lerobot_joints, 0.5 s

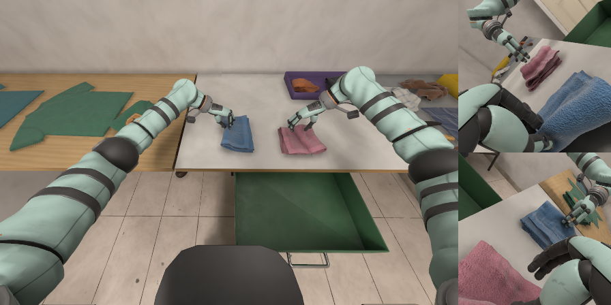R joints 63 55 -38 67 136 -101 -40, 573 -271 903, 0 0 -100, 2 100 0, 39, tips 13 13 104, 18 65 105, 3 65 105. L joints 72 23 -41 49 124 -80 -44, 611 3 878, 0 -26 -97, -2 97 -26, 3, tips 14 -28 105, 18 -44 106, 3 -44 105. Torso joints 215. Base. Head 0 45. Camera 158 -1 1327, 58 0 -81, 0 -100 0
{"right_j1.pos": 62.8, "right_j2.pos": 55.1, "right_j3.pos": -38.2, "right_j4.pos": 67.2, "right_j5.pos": 135.7, "right_j6.pos": -101.2, "right_j7.pos": -39.6, "right_grip.pos": 49, "right_thumb_x.pos": 13.1, "right_thumb_y.pos": 13.3, "right_thumb_z.pos": 104.2, "right_index_x.pos": 17.5, "right_index_y.pos": 65.2, "right_index_z.pos": 105.1, "right_middle_x.pos": 3.4, "right_middle_y.pos": 65.2, "right_middle_z.pos": 105.5, "left_j1.pos": 72.5, "left_j2.pos": 23.0, "left_j3.pos": -41.0, "left_j4.pos": 49.0, "left_j5.pos": 123.7, "left_j6.pos": -80.4, "left_j7.pos": -43.9, "left_grip.pos": 4, "left_thumb_x.pos": 13.6, "left_thumb_y.pos": -28.0, "left_thumb_z.pos": 105.0, "left_index_x.pos": 17.7, "left_index_y.pos": -43.8, "left_index_z.pos": 105.9, "left_middle_x.pos": 2.6, "left_middle_y.pos": -43.6, "left_middle_z.pos": 105.0, "t1.pos": 214.6, "forward.pos": 0.0, "left.pos": 0.0, "turn_left.pos": 0.0, "pan.pos": -0.1, "tilt.pos": 45.1}

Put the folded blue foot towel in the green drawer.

{"right_j1.pos": 62.8, "right_j2.pos": 55.1, "right_j3.pos": -38.2, "right_j4.pos": 67.1, "right_j5.pos": 135.7, "right_j6.pos": -101.2, "right_j7.pos": -39.6, "right_grip.pos": 49, "right_thumb_x.pos": 13.2, "right_thumb_y.pos": 13.1, "right_thumb_z.pos": 104.1, "right_index_x.pos": 17.5, "right_index_y.pos": 65.0, "right_index_z.pos": 105.1, "right_middle_x.pos": 3.4, "right_middle_y.pos": 65.5, "right_middle_z.pos": 104.7, "left_j1.pos": 76.3, "left_j2.pos": 23.3, "left_j3.pos": -44.3, "left_j4.pos": 50.2, "left_j5.pos": 124.5, "left_j6.pos": -79.7, "left_j7.pos": -39.8, "left_grip.pos": 0, "left_thumb_x.pos": 19.4, "left_thumb_y.pos": -70.8, "left_thumb_z.pos": 78.7, "left_index_x.pos": 14.9, "left_index_y.pos": -14.3, "left_index_z.pos": 88.0, "left_middle_x.pos": 4.1, "left_middle_y.pos": -30.3, "left_middle_z.pos": 96.8, "t1.pos": 214.7, "forward.pos": 0.0, "left.pos": 0.2, "turn_left.pos": 0.0, "pan.pos": -0.1, "tilt.pos": 45.1}
